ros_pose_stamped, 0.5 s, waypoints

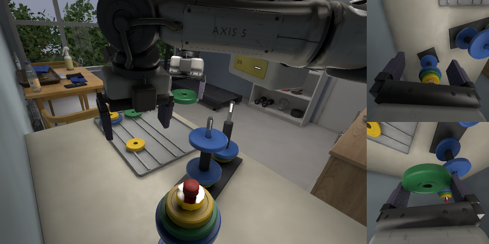R 439 154 284, 20 32 -93, -86 52 0, 91. L 606 349 308, 3 -17 -99, -99 -14 0, 94. Base. Camera 639 658 479, -33 -81 -48, -94 35 6
right_pose: {position: {x: 0.4393, y: 0.1545, z: 0.2835}, orientation: {x: -0.483, y: 0.854, z: 0.092, w: 0.167}}
right_gripper: {position: 0.0907}
left_pose: {position: {x: 0.6058, y: 0.3485, z: 0.3076}, orientation: {x: 0.752, y: -0.653, z: 0.065, w: 0.055}}
left_gripper: {position: 0.0938}
base: {forward: 0.0000, left: 0.0000, turn_left: 0.000}

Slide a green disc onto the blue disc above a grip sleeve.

right_pose: {position: {x: 0.4122, y: 0.2617, z: 0.3165}, orientation: {x: -0.601, y: 0.776, z: 0.117, w: 0.152}}
right_gripper: {position: 0.0807}
left_pose: {position: {x: 0.6064, y: 0.3488, z: 0.3079}, orientation: {x: 0.752, y: -0.653, z: 0.065, w: 0.055}}
base: {forward: -0.0002, left: -0.0001, turn_left: 0.000}
